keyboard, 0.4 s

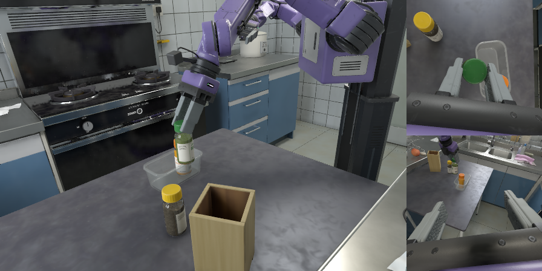R 121 69 1106, -52 27 -81, -84 -31 44, 94. L -63 225 584, -43 87 -24, -49 0 87, 38. Camera 1138, -3 40 92, 100 7 0

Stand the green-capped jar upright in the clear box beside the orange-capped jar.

L> a40 f7 w19 e1 x10
